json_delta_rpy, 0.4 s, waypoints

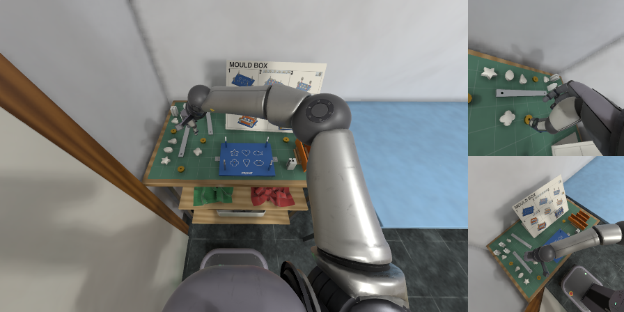R 557 161 921, 0 0 -100, 75 66 0, 24, tips 12 14 105, 13 65 105, 5 37 63, -8 34 56. Base. Head 0 54. Camera 124 -1 1349, 58 0 -81, 0 -100 0

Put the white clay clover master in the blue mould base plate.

{"arm": {"position": {"x": -0.7, "y": -0.1, "z": -99.8}, "rotation": {"roll": 0.1, "pitch": 0.0, "yaw": 0.0}, "grip": 0.35, "thumb": {"thumb_x": -0.2, "thumb_y": -2.8, "thumb_z": 0.2}, "index": {"index_x": -0.2, "index_y": 2.4, "index_z": 0.1}, "middle": {"middle_x": 0.0, "middle_y": 0.0, "middle_z": -0.5}, "ring": {"ring_x": -0.2, "ring_y": 0.0, "ring_z": -0.3}}, "base": {"forward": 0.0, "left": -0.2, "turn_left": 0.0}}
